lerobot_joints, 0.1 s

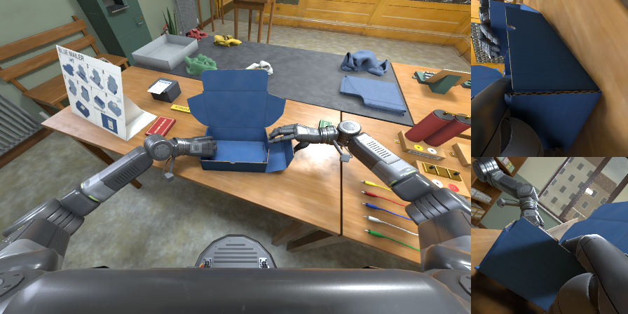R joints 44 50 -50 78 142 -67 -93, 467 -180 68, 5 66 -75, 5 75 66, 96, tips 15 -14 121, 21 105 124, 4 106 125, -13 107 121, -28 105 102. L joints 35 45 -48 107 71 -40 -72, 488 105 23, 65 -16 -75, 13 99 -10, 9, tips 13 -20 124, 20 -44 123, 5 -44 124, -12 -47 121, -28 -49 110. Torso joints 289. Base. Head 0 53. Camera 84 -1 549, 57 0 -82, 0 -100 0
{"right_j1.pos": 43.7, "right_j2.pos": 50.2, "right_j3.pos": -49.9, "right_j4.pos": 77.7, "right_j5.pos": 142.1, "right_j6.pos": -66.5, "right_j7.pos": -92.6, "right_grip.pos": 100, "right_thumb_x.pos": 14.9, "right_thumb_y.pos": -14.2, "right_thumb_z.pos": 121.4, "right_index_x.pos": 21.2, "right_index_y.pos": 105.5, "right_index_z.pos": 124.1, "right_middle_x.pos": 3.9, "right_middle_y.pos": 105.9, "right_middle_z.pos": 124.8, "right_ring_x.pos": -12.9, "right_ring_y.pos": 106.6, "right_ring_z.pos": 121.5, "right_little_x.pos": -27.6, "right_little_y.pos": 104.5, "right_little_z.pos": 102.1, "left_j1.pos": 35.3, "left_j2.pos": 44.9, "left_j3.pos": -48.2, "left_j4.pos": 106.8, "left_j5.pos": 71.2, "left_j6.pos": -40.0, "left_j7.pos": -72.4, "left_grip.pos": 9, "left_thumb_x.pos": 12.7, "left_thumb_y.pos": -20.4, "left_thumb_z.pos": 123.9, "left_index_x.pos": 19.8, "left_index_y.pos": -43.9, "left_index_z.pos": 123.3, "left_middle_x.pos": 4.8, "left_middle_y.pos": -44.2, "left_middle_z.pos": 124.1, "left_ring_x.pos": -11.9, "left_ring_y.pos": -46.7, "left_ring_z.pos": 120.7, "left_little_x.pos": -28.1, "left_little_y.pos": -49.0, "left_little_z.pos": 109.7, "t1.pos": 289.2, "forward.pos": 0.0, "left.pos": 0.0, "turn_left.pos": 0.0, "pan.pos": 0.1, "tilt.pos": 52.7}

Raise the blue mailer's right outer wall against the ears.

{"right_j1.pos": 42.6, "right_j2.pos": 48.4, "right_j3.pos": -49.7, "right_j4.pos": 75.4, "right_j5.pos": 141.9, "right_j6.pos": -67.2, "right_j7.pos": -94.7, "right_grip.pos": 100, "right_thumb_x.pos": 15.3, "right_thumb_y.pos": -13.0, "right_thumb_z.pos": 122.3, "right_index_x.pos": 21.2, "right_index_y.pos": 105.6, "right_index_z.pos": 124.0, "right_middle_x.pos": 3.8, "right_middle_y.pos": 106.0, "right_middle_z.pos": 124.8, "right_ring_x.pos": -12.8, "right_ring_y.pos": 106.7, "right_ring_z.pos": 121.4, "right_little_x.pos": -27.6, "right_little_y.pos": 104.5, "right_little_z.pos": 102.1, "left_j1.pos": 34.0, "left_j2.pos": 44.9, "left_j3.pos": -48.5, "left_j4.pos": 105.5, "left_j5.pos": 73.2, "left_j6.pos": -37.7, "left_j7.pos": -76.4, "left_grip.pos": 0, "left_thumb_x.pos": 15.2, "left_thumb_y.pos": -33.0, "left_thumb_z.pos": 121.9, "left_index_x.pos": 19.6, "left_index_y.pos": -39.4, "left_index_z.pos": 121.4, "left_middle_x.pos": 4.8, "left_middle_y.pos": -43.0, "left_middle_z.pos": 123.4, "left_ring_x.pos": -12.3, "left_ring_y.pos": -46.1, "left_ring_z.pos": 120.3, "left_little_x.pos": -28.0, "left_little_y.pos": -49.0, "left_little_z.pos": 109.7, "t1.pos": 288.6, "forward.pos": 0.0, "left.pos": -0.2, "turn_left.pos": 0.0, "pan.pos": 0.2, "tilt.pos": 52.5}
